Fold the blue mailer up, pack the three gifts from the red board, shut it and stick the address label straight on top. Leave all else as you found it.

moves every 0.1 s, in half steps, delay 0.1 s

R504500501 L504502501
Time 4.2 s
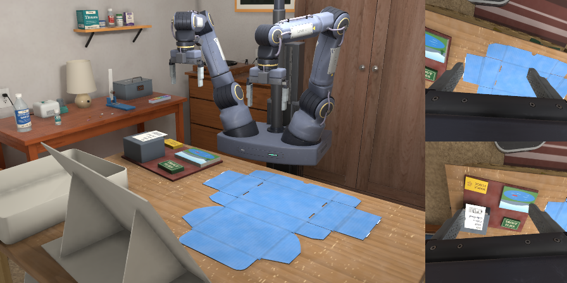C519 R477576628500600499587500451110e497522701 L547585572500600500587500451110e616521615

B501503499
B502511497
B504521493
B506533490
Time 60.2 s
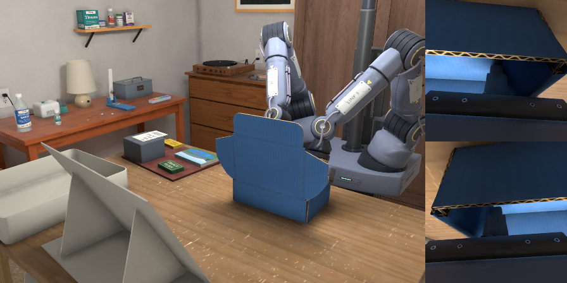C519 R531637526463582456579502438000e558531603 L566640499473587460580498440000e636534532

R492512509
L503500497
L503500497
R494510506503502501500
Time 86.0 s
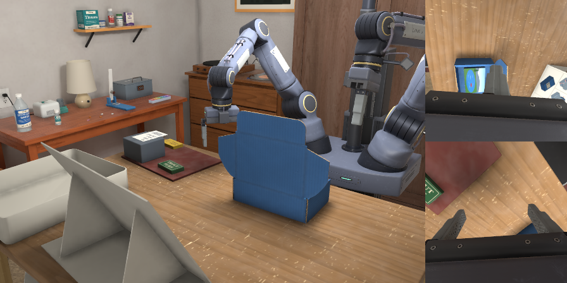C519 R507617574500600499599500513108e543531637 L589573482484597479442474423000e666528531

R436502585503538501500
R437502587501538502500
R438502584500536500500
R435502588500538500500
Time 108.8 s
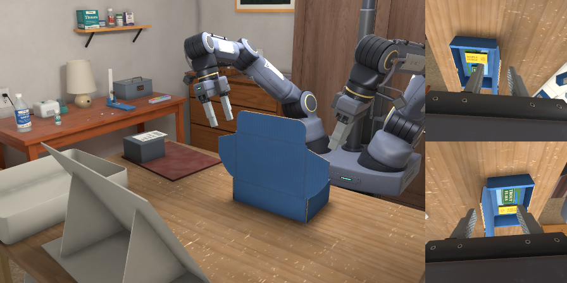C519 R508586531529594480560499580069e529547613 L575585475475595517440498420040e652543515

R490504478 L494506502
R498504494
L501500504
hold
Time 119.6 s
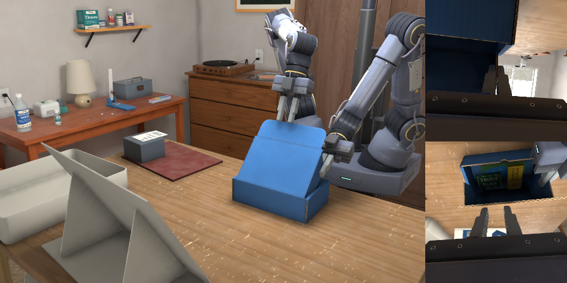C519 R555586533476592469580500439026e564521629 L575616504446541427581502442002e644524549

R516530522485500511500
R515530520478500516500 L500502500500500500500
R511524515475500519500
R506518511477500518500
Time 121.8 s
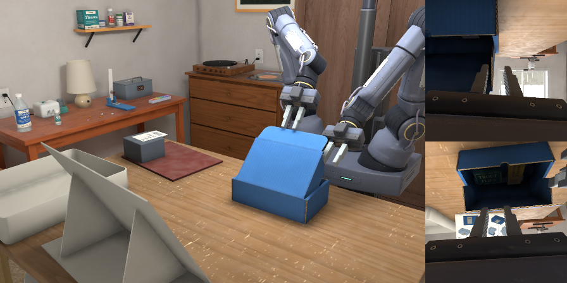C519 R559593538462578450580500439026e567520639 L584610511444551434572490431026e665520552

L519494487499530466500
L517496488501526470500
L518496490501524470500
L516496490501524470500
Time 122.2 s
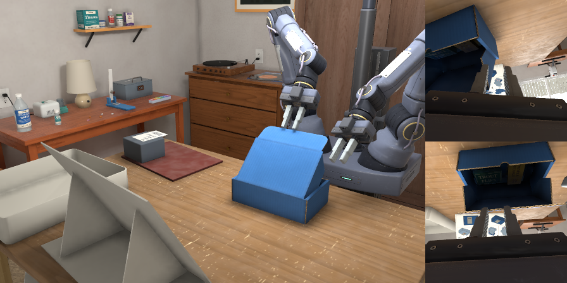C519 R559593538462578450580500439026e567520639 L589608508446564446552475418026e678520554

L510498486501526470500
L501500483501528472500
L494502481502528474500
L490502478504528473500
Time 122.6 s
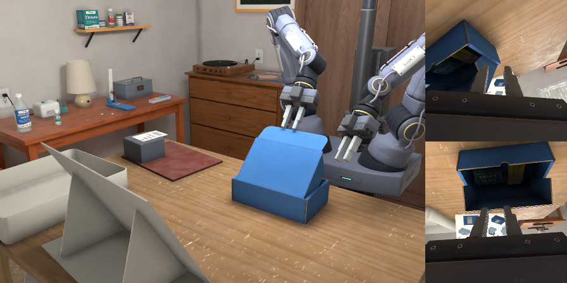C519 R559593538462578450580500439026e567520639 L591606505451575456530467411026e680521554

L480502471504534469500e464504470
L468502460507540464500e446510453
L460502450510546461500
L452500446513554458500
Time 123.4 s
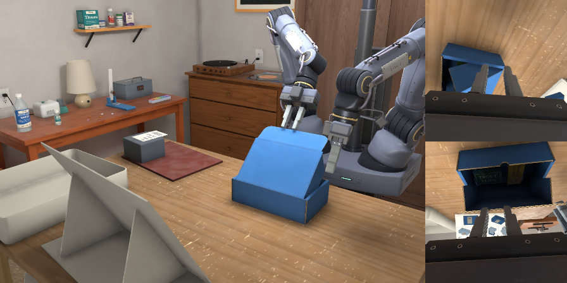C519 R559593538462578450580500439026e567520639 L576606486482598489457482412026e650529533

L405532494492520490500
L398540511488508502500
L401544521486500509500
L403546526487498511500
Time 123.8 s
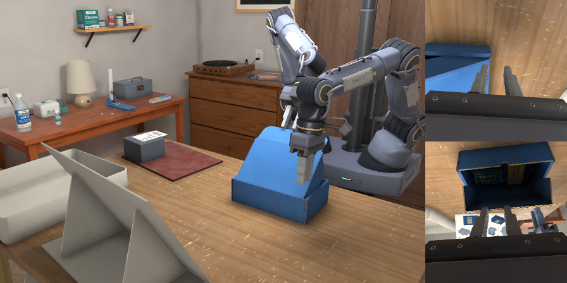C519 R559593538462578450580500439026e567520639 L557613483492599490440487421026e629542527

L408552535487500511500
L418558545488500508500
R501508504 L434556548490500508500
R502520506499500503500 L462546538
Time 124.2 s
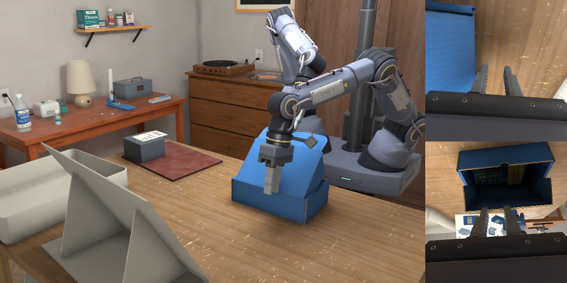C519 R559593538462578450580500439026e567520639 L537623490486597481441476423026e616549531

R504530507 L487532525
R506536504 L499518511
R503540501 L501518508
R499542496 L500520506500500500500
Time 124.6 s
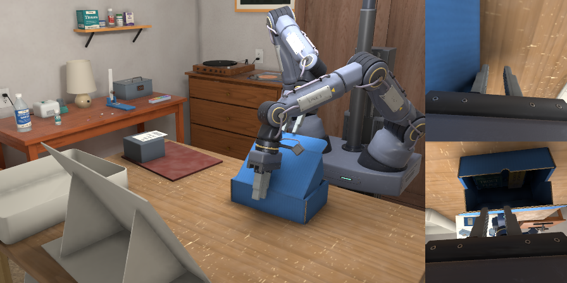C519 R560598540461577449579500439026e567520638 L532629495483596478442472423025e612551534

R495546491 L497526505
R494548487 L497532505
R491548486500500500500 L499538504
R491548486505500496500 L501544502
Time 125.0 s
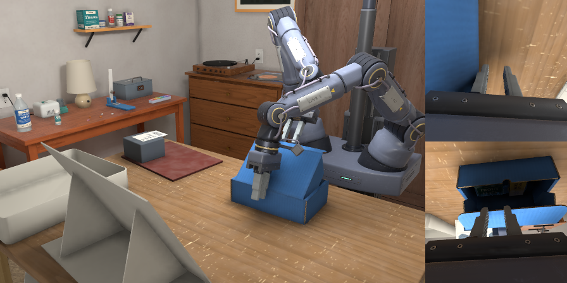C519 R560606539461577450579500439026e567520633 L532629494483596478442472423025e611551534

R489546487514500491500 L501542502
R490538489522500484500 L503524501
R492532490526500478500 L503522501
R492528490530502477500 L502522499
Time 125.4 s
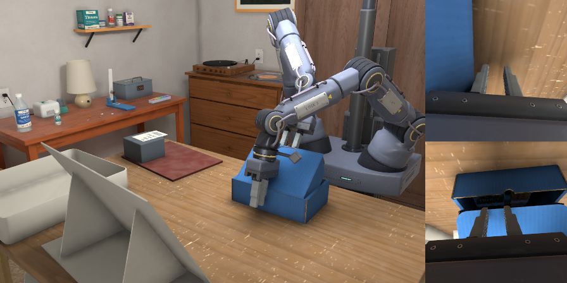C519 R558615537467584457580501440026e566522625 L531635494484596479442473423025e610554533

R492526490530500477500
R492526490528500478500
R495528491525500479500
R500528494521500482500
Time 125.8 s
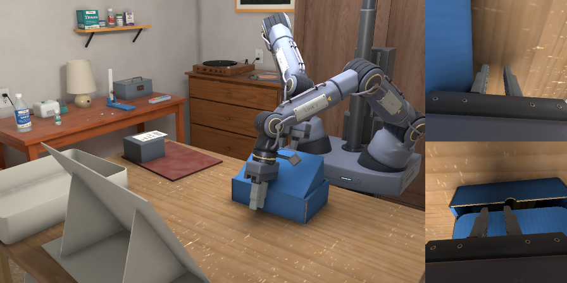C519 R556620535481595476579500439026e560526616 L531636494484597479442474423026e609555533

R501524497516500486500
R502518499510500492500
R500514500 L502500499
R500510500502500499500 L499480496
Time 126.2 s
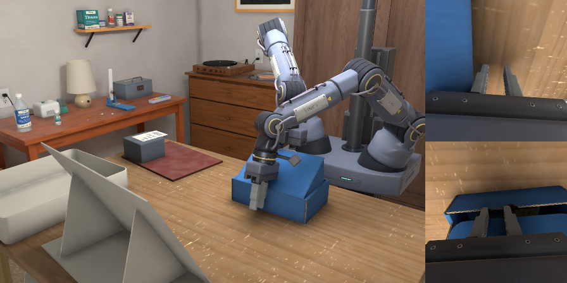C519 R556625534491599488579500439026e556530610 L530636494484596479442474423026e609555533

L497468492
L498474494
hold
hold
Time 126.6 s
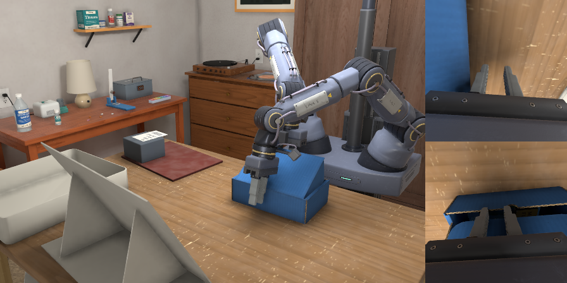C519 R556625534492599489579500439026e556530609 L530632493483596478442473423026e610554533

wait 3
L504502499
hold
hold
L500500500
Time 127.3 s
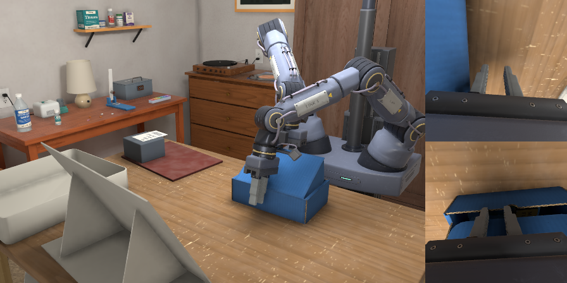C519 R556625534492599489579500439026e556530609 L530632493483596478442472423026e610554533

hold
L500482500505500496540
L499444496513500489540
L508412504520500485540
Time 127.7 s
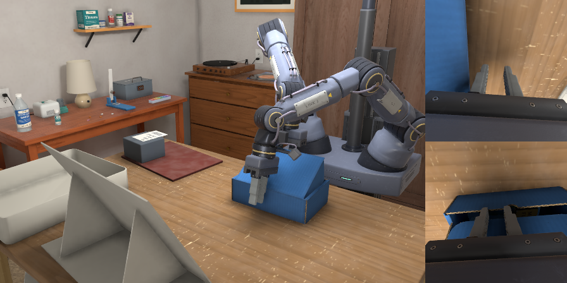C519 R556625534492599489579500439026e556530609 L530631492484597479442474423026e609554533

L529406522522500484540
L546416537522500484540
L553436539518500485540
L548468536513500489500
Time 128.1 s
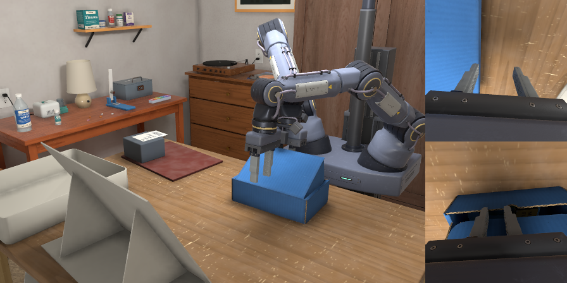C519 R556625534492599489579500439026e556530609 L534612496495600494440492420066e609556532

L536504530507500496500
L521528525
L515530518
L511526513
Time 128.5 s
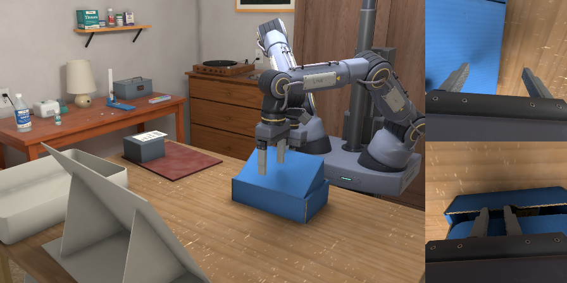C519 R556625534492599489579500439026e555530609 L542610502500600500440500420092e614549532

L510524511
L510524511
L510528509
R503506503 L510532509
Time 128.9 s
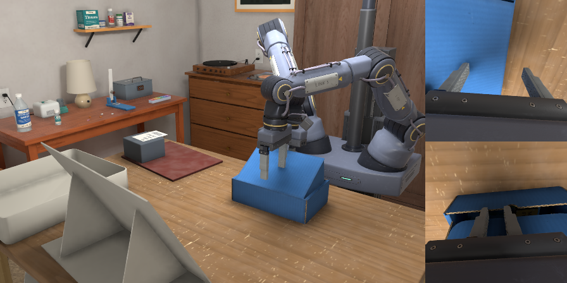C519 R556625534492599489579500439026e555530609 L543614504499600500440500420091e616547532

R508500510 L507528508
R510488522 L506530506
R503474535 L506532504
R488466551494498502500 L506528504
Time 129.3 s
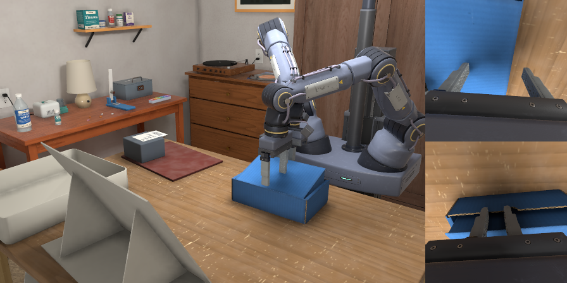C519 R557624536492599490580500439026e556529611 L544620506500600501440500420092e617547532

R466462568484494508500 L503526503
R448462579475490513500 L503522501
R442462583472488516500 L503518501
R438468580473488520500 L502514499
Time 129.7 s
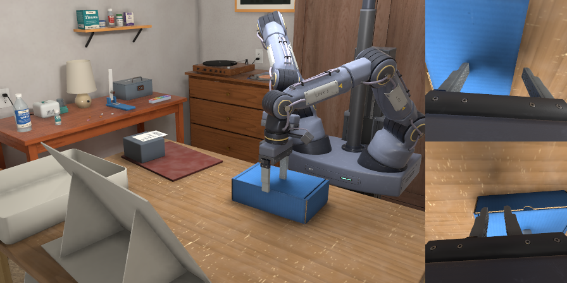C519 R550616549488597479582498443026e558524631 L545624506500600501440500420092e616548532

R435472581472490524500
R432482580473492526500 L502502499
R431492576477494527500 L503484501
R428498575481496532500 L513466494
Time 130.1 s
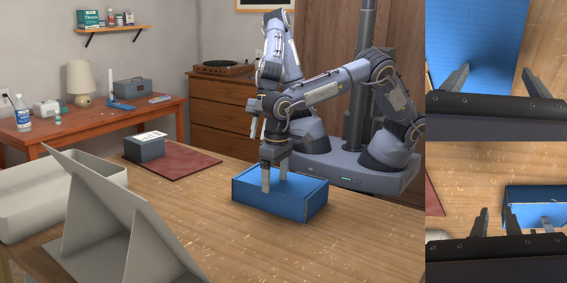C519 R537610566475588458586500449026e567522657 L545625506500600501440501420092e616548531

R426500576486498534500 L533456480
R433502571491498535500 L552462472500500500500
R443502562496498531500 L555474469
R450502553499500528500 L552484472
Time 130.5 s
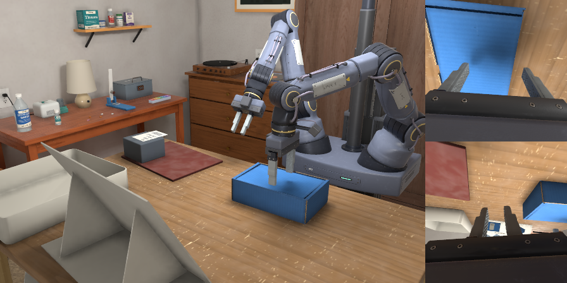C519 R521609581458574448586515451026e578524669 L550617503500600500440500420092e622544531

R457500542500502525500 L543490477
R470496529498502520500e541482465 L529494486
R483500518500500513500e540480450 L515498493
R491510511503500508500e530482445 L508500497
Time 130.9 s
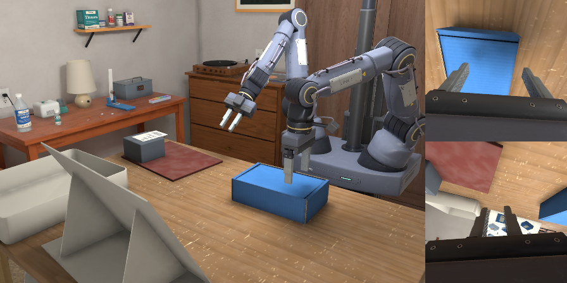C519 R512608591446565447582529451026e586522666 L559614498500600500440500420092e629540530

R492514509504500505500e517488456 L506500498
R492512509504500505500 L506500498
R491508511502500506500 L506500498
R489508512501500508500e504496486 L508500499
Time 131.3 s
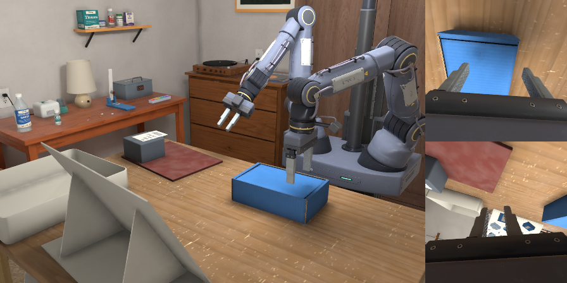C519 R510609593443564448581533452026e590519657 L560614497500600500440500420092e629540529

R491508510501500508500e500498487 L508500499
R491506510502500506500e501498489 L506500498
R491506511502500506500e502498489 L506500498
R491506510501500508500e501498491 L508500497
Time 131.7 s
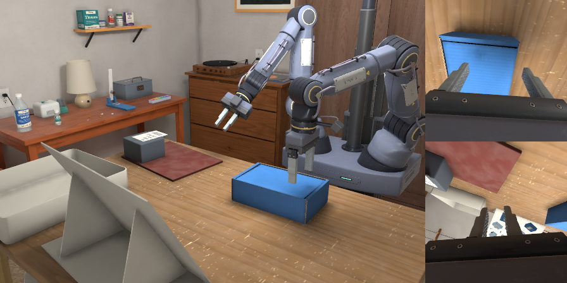C519 R508609595440562449580537452026e590518653 L561614497500600500440500420092e630539529

R491506510501500508500e500500494 L508498497
R489504512503500508500e498498494 L506498498
R470504531508500518500e487496487 L504500501
R445506557516500535500e467498477
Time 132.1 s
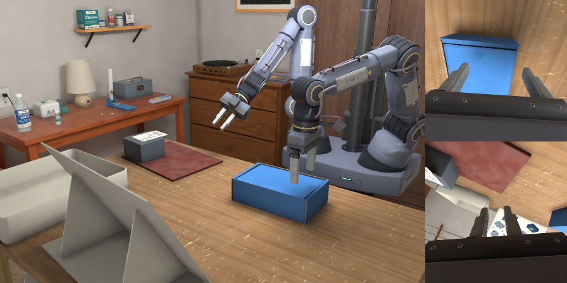C519 R505609598437559449577542453026e590518651 L562613496500600500440500420092e631539529

R427506571523500543500
R424504574528500545500
R426502576532500544500
R426502580536500545500
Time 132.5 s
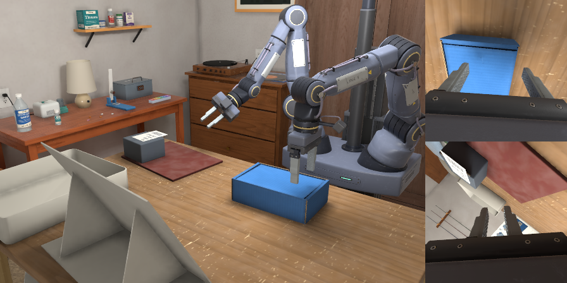C519 R492609611423547457563568461026e579518649 L562613496500600500440500420092e631539529

R425504572538498542500
R421510565539498540500
R416522539538492538500
R414536508537486536500
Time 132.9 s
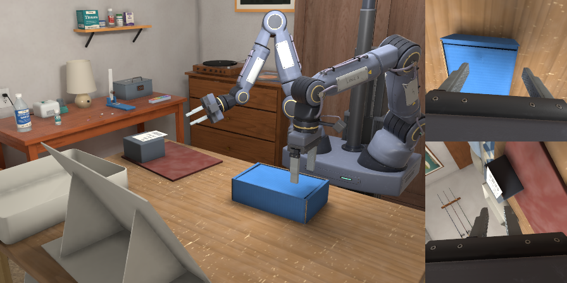C519 R475610626411531466538591483026e562525661 L562613496500600500440500420092e631539529

R428538488534482533500
R452530483529484528500e436560536
R477516487517490520500
R496506493507496508500
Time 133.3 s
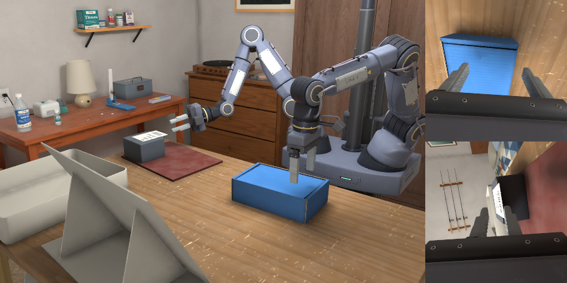C519 R459617626409518462516598509026e543540674 L562613496500600500440500420092e631539529

hold
hold
hold
hold
hold
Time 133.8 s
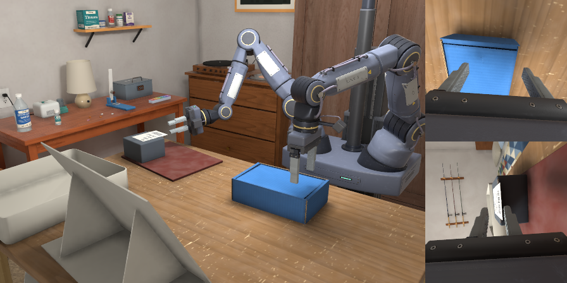C519 R459618625409516461513598512026e541542675 L562613496500600500440500420092e631539529

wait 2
R497504499 L502500499500500500460
R490508495 L502500499500500500460
R480512492 L503502501500500500460
R473514490
R471510489
